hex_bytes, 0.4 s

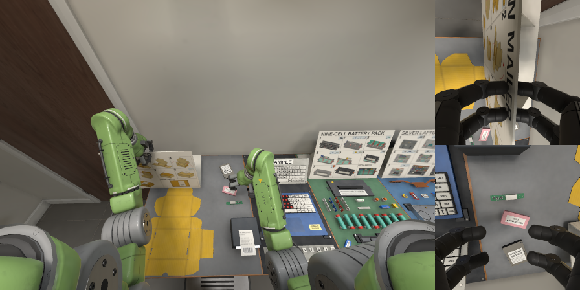R 114 657 313, -14 99 10, -99 -14 -2, 48, tips 18 -32 131, 18 32 130, -18 32 130, -18 -32 130. L -319 531 397, 0 97 24, 0 -24 97, 2, tips 18 11 129, 18 -7 129, -18 -7 128, -18 10 129. Base. Camera 810, 0 75 66, 100 0 0

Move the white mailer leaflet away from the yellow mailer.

8057F87FD8008008009E38008008008008008008008008008008008007FF9E890D8427FC802FFF800800800800800800800800800800800800800800800
